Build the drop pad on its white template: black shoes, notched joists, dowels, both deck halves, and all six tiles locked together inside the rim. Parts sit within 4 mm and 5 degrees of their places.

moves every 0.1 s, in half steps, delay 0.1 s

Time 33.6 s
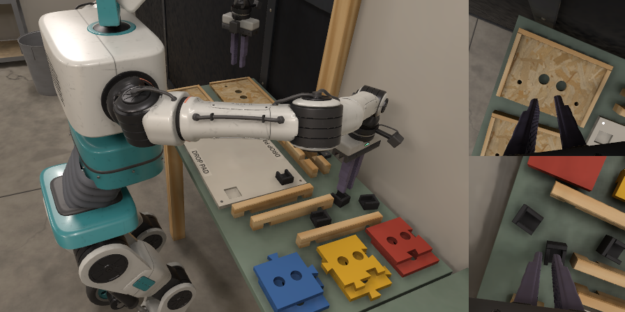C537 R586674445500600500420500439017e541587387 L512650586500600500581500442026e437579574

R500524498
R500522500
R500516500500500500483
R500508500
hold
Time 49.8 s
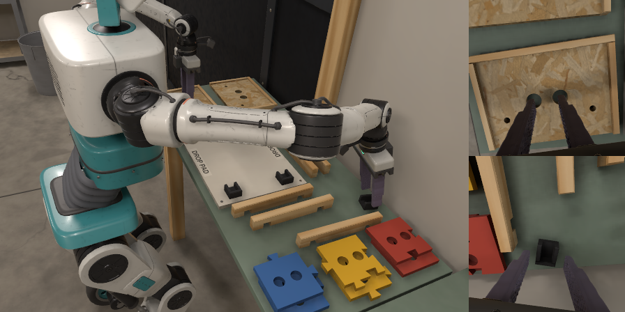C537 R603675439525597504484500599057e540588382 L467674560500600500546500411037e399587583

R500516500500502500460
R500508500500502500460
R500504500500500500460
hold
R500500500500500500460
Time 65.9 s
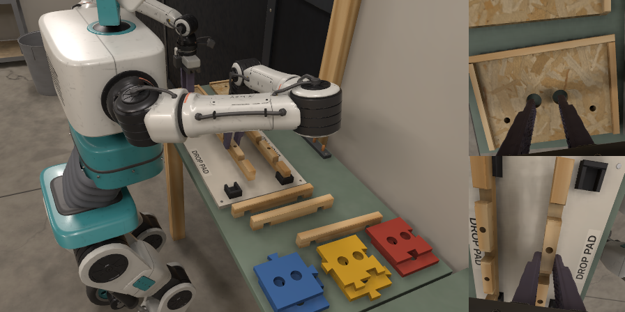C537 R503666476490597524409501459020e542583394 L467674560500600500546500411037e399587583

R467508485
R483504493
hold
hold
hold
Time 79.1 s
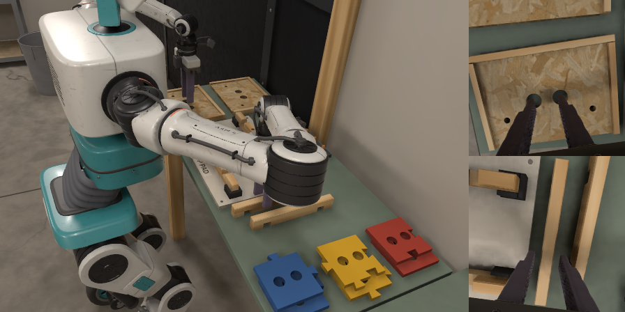C537 R529676432500600500541500409040e530591359 L467674560500600500546500411037e399587583

R500510500
hold
hold
R500500500500498500460
hold
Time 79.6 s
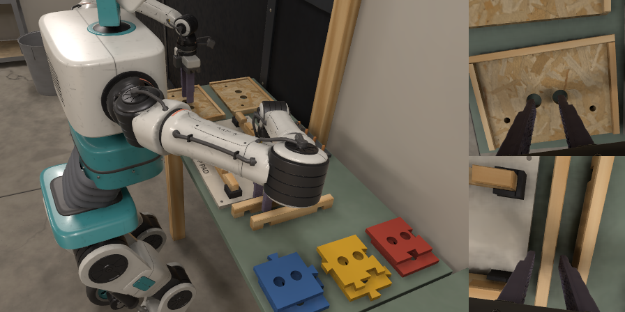C537 R530678432500600500542500409040e530592359 L467674560500600500546500411037e399587583

hold
hold
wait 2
R500498500
R500490500
R498478502
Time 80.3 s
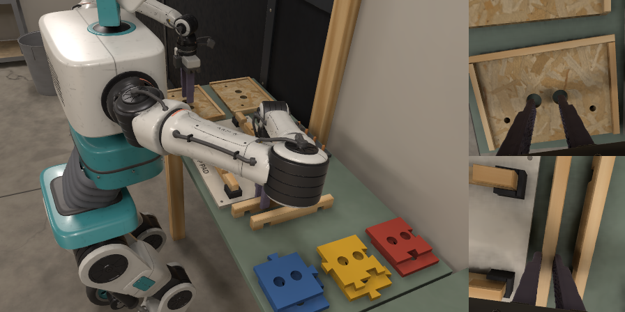C537 R530677432500600500542500409019e530591359 L467674560500600500546500411037e399587583

R495460508e500480504
R490444519e505470512
R481438536
R473442553
R464456567
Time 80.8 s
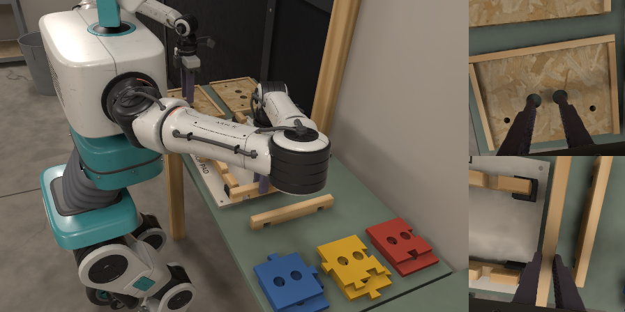C537 R526664438501600500542500409019e533584366 L467674560500600500546500411037e399587583

R460474574
R464498569
R469514559e519488575
R478520542
R486518525
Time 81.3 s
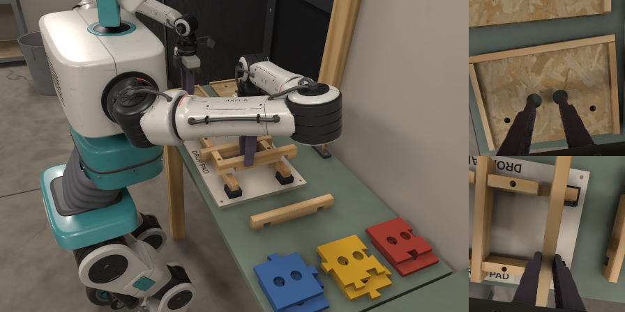C537 R517661456500600499542499409019e540579388 L467674560500600500546500411037e399587583

R495512510
hold
R500500500
hold
R500500500
R502508500
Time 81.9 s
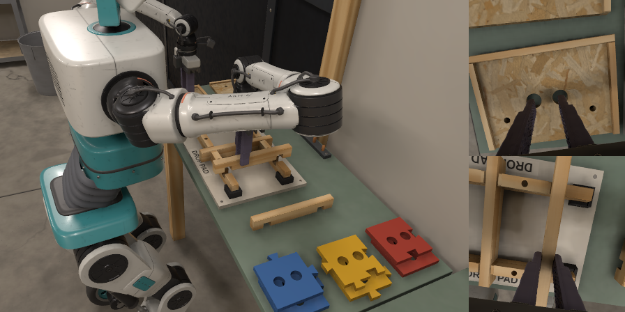C537 R516664458500600500542500409019e541580389 L467674560500600500546500411037e399587583

R502518500
R500522500
R500520500
R500516500
R500514500
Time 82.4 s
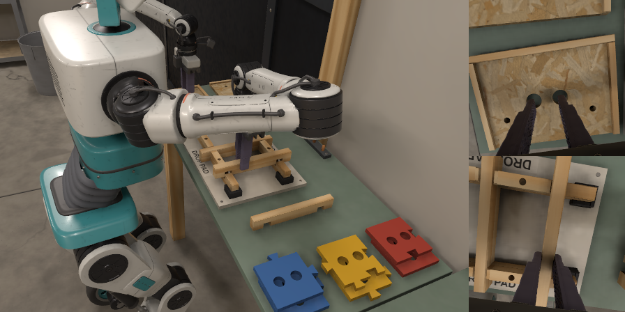C537 R516668458500600500542500409019e541583390 L467674560500600500546500411037e399587583

R500516500
R500518500
R500518500
R500514500
R500508500
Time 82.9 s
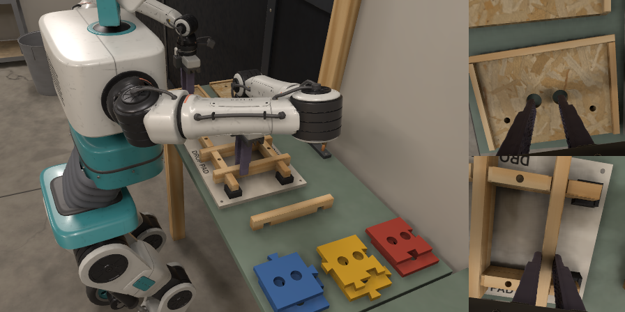C537 R516673458500600500542500409019e542585391 L467674560500600500546500411037e399587583

hold
hold
R500502500500500500521
hold
hold
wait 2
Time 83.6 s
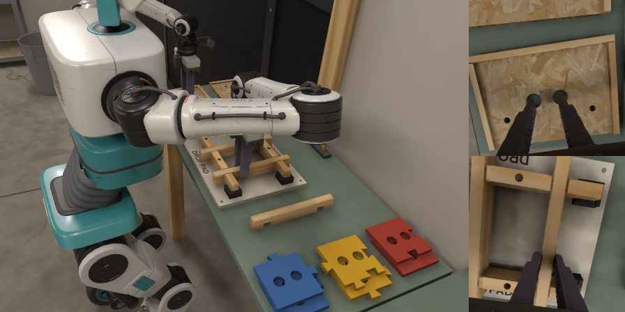C537 R516674458500600500542500409040e542585391 L467674560500600500546500411037e399587583

hold
R500494500
R500484500
R504464496
R509442487
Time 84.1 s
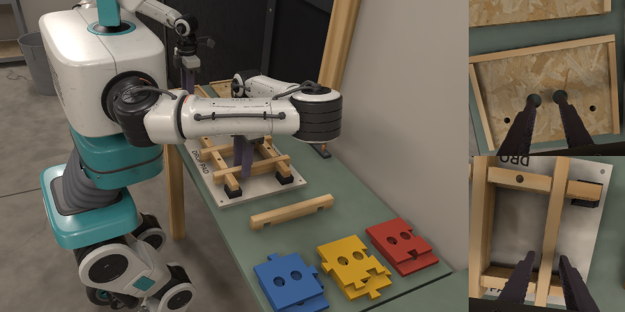C537 R516670458500600500542500409040e541584390 L467674560500600500546500411037e399587583

R520442472
R532460453e480484435
R545480438
R552498425
R555514421500502500500
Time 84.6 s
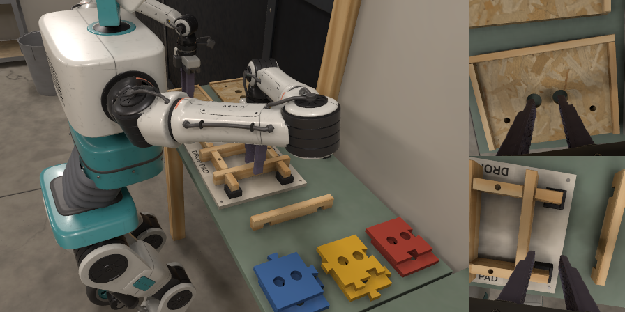C537 R526661444500600500542500409040e535582370 L467674560500600500546500411037e399587583

R557526419
R555530423
R548530431
R537526446
R525518466
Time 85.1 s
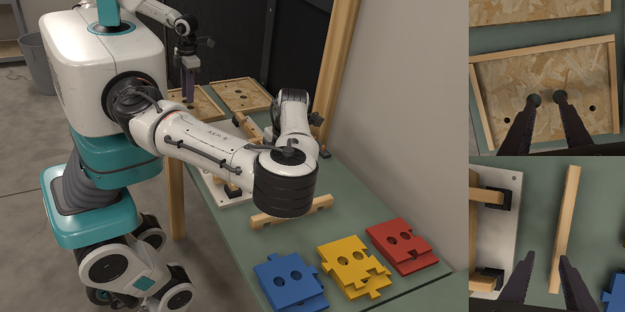C537 R539668424500600501541501409040e524591351 L467674560500600500546500411037e399587583

R515510483
hold
hold
hold
hold
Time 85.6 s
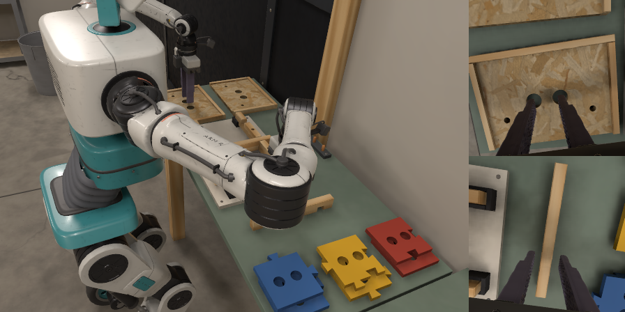C537 R541670422500600500541500409040e523592350 L467674560500600500546500411037e399587583

hold
hold
R500498502
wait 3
R500510500
R500520498
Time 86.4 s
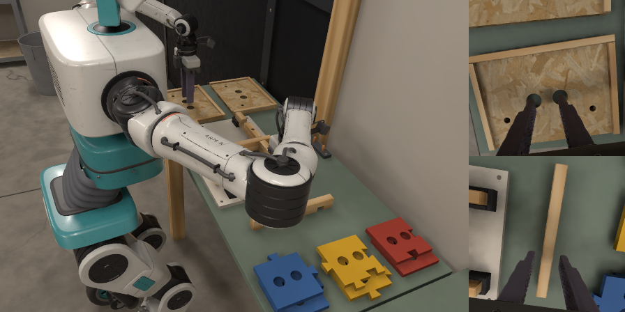C537 R541669422500600500541500409040e523592350 L467674560500600500546500411037e399587583

R502528498e502498504
R500530500
R500526502500500500500
R500520500500500500460
R500510500
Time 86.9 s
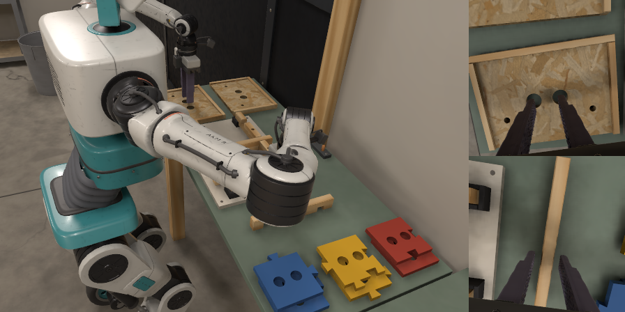C537 R541677422500600500541500409040e524592351 L467674560500600500546500411037e399587583

R500502500500500500500
R500500500
hold
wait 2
R500492500
R500480500
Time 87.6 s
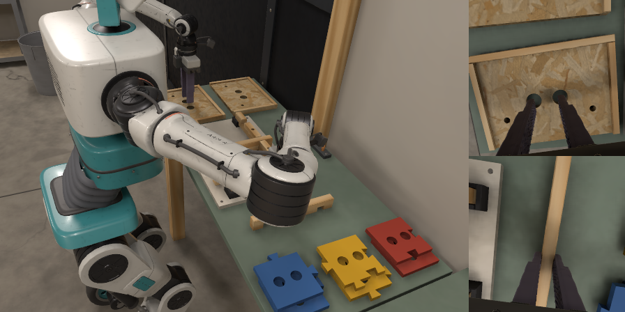C537 R541677422500600500541500409019e524592351 L467674560500600500546500411037e399587583

R495460510
R486444523
R474438544
R464440565
R455456582e545460578
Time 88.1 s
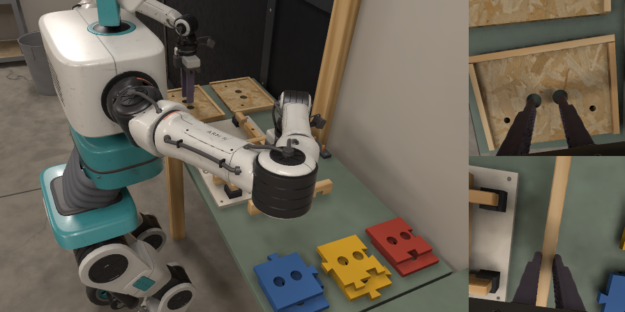C537 R537664430500600500541500409019e529587357 L467674560500600500546500411037e399587583

R446474593e546458592
R444488597e541464605
R444496597
R446500597
R446500595
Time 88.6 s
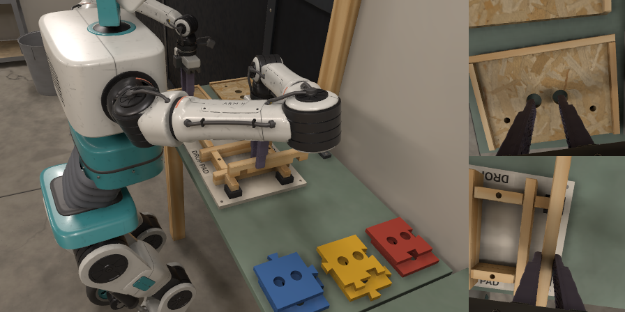C537 R523659456500600499541499409019e540578387 L467674560500600500546500411037e399587583

R444500597e508486614
R444500597e498486615
R446500597e490492609
R446500595e479496608
R446500595
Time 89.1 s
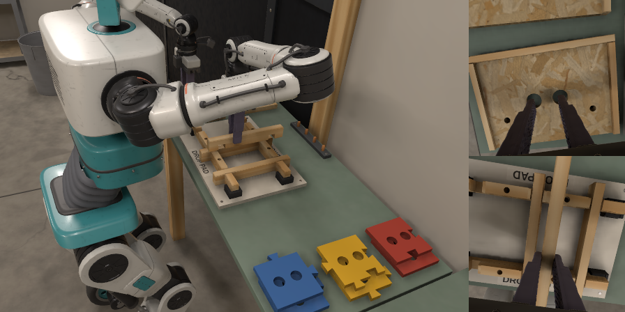C537 R508659483500600499541499409019e538575420 L467674560500600500546500411037e399587583

R446500595
R451508587
R460516572
R472518551
R485518531
